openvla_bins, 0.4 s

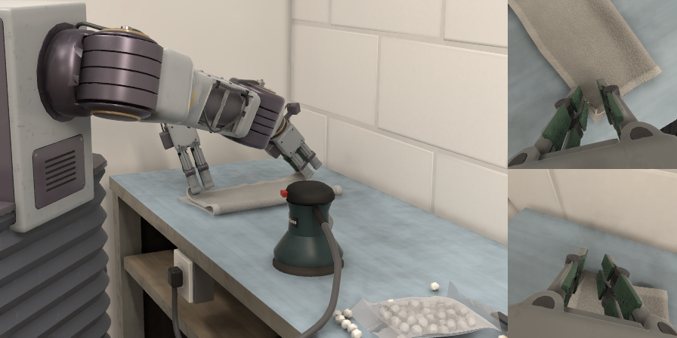R 123 -12 2000, 51 55 66, 56 37 -74, 27. L -119 27 1864, 32 93 21, 17 16 -97, 28. Camera 518, 0 -97 -24

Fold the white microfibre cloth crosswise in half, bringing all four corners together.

127 119 126 128 128 128 63 127 121 128 128 128 128 64
